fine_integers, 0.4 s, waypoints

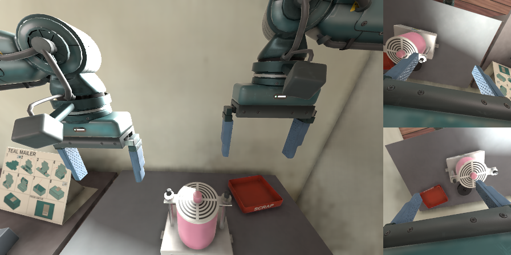R 334 -114 448, 0 0 -100, 0 100 0, 110. L 308 173 403, 0 0 -100, 0 100 0, 110. Base. Head 2 24. Camera 123 4 590, 91 3 -41, 4 -100 0
33431,-11445,44848,-2,-31395,-6,11000,30842,17297,40342,21,-31399,20,11000,0,0,0,380,4264

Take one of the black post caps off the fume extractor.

33303,-11476,44895,-2,-31413,-6,11000,30716,17262,40395,19,-31420,15,11000,1858,243,-23,380,4260
